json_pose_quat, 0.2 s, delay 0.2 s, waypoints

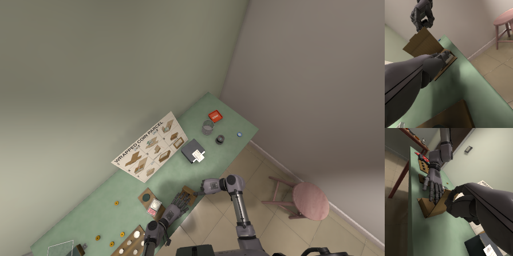R 193 -71 957, 4 37 -93, -10 93 36, 0, tips 33 78 94, 26 110 121, 5 40 64, -11 38 58, -27 36 55. L 95 99 845, 21 -14 -97, -63 73 -25, 30, tips 55 -104 74, 30 -144 96, 5 -154 101, -20 -144 97, -44 -122 85. Base. Camera 219 -6 1834, 40 -4 -91, -9 -100 0
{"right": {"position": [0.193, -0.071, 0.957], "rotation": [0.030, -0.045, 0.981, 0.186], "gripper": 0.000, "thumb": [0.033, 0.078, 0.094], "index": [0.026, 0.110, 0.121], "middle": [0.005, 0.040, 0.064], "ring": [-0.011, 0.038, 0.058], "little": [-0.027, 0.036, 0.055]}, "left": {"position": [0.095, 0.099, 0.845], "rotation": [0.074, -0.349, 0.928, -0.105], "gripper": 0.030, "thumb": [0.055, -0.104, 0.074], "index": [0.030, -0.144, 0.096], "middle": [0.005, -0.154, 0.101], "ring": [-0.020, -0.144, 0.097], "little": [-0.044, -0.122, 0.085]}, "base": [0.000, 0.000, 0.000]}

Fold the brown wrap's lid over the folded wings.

{"right": {"position": [0.143, -0.050, 0.928], "rotation": [0.034, 0.053, 0.958, 0.279], "thumb": [0.033, 0.078, 0.095]}, "left": {"position": [0.095, 0.101, 0.843], "rotation": [0.069, -0.349, 0.931, -0.087], "gripper": 0.014, "index": [0.030, -0.139, 0.101], "middle": [0.004, -0.145, 0.110], "little": [-0.044, -0.121, 0.086]}}
